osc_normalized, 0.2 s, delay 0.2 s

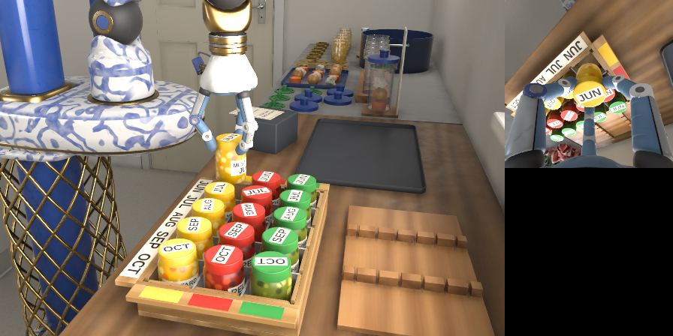R 387 -255 139, 0 0 -100, 93 36 0, 42, tips 0 -29 146, 26 15 146, -24 15 146. Base. Camera 612 -1012 427, -22 89 -39, 97 24 0

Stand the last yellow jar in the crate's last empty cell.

[0.000, -0.011, -0.123, 0.010, -0.002, 0.000, 0.61, 0.000, 0.000, 0.000, 0.000, 0.000, 0.000, 0.000, 0.000, 0.000, 0.000, 0.000, 0.000]
